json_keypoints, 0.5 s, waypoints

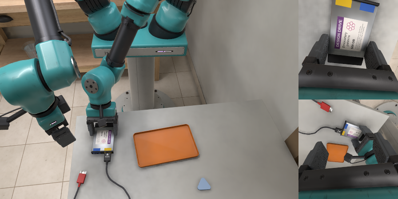R 714 -215 196, -4 8 -100, -85 -53 0, 94. L 624 -132 22, 41 -1 -91, -1 -100 0, 75. Camera 1052 19 726, -62 2 -78, 3 100 -1
{"right": {"points": [719.5, -224.7, 315.0, 762.8, -185.3, 195.8, 665.9, -245.4, 195.2]}, "left": {"points": [575.2, -131.4, 131.0, 624.1, -179.6, 21.8, 624.7, -84.9, 21.4]}}

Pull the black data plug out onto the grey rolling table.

{"right": {"points": [728.2, -201.2, 307.6, 766.0, -156.5, 188.4, 677.7, -228.5, 187.8]}, "left": {"points": [575.2, -130.4, 141.3, 623.8, -174.0, 32.0, 624.7, -89.2, 31.5]}}
